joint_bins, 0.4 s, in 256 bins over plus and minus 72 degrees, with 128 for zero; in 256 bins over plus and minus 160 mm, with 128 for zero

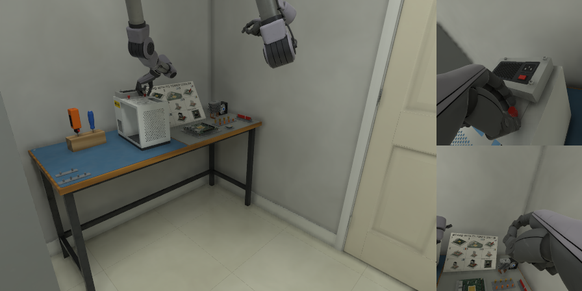R joints -7 21 136 62 -65 -6, 418 -141 1331, 13 60 -79, 75 46 47, 0, tips 33 78 95, 26 110 121, 5 40 64, -11 38 58, -27 36 55. L joints 12 7 58 -36 -82 123, 420 469 1022, 10 15 -98, 40 -91 -10, 19, tips 15 -30 124, 22 -64 125, 5 -64 126, -11 -40 66, -27 -38 59. Torso joints 802. Base. Camera -925 -478 1353, 87 31 -38, 34 -94 1

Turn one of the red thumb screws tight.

128 128 128 128 128 128 0 128 128 128 128 128 128 128 128 128 128 128 128 128 128 128 152 133 100 163 108 182 53 128 128 128 128 128 128 128 128 128 128 128 128 128 128 128 128 128 128 128
